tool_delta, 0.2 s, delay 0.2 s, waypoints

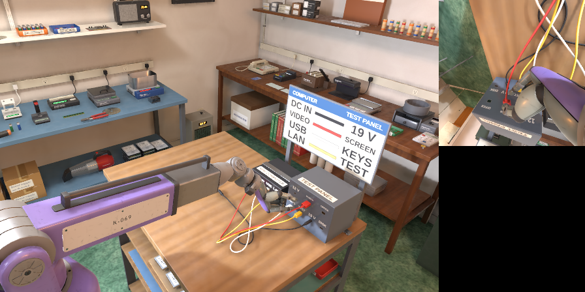R 255 697 819, 100 1 -9, -1 100 1, 8, tips 15 29 122, 15 66 123, 6 36 86, -8 31 78, -18 32 70. Base. Camera 825, 1 50 86, 100 -2 0

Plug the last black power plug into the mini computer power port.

R510488485500500500499t500500500i500501500m500500500r500500499l500500501 B500500500
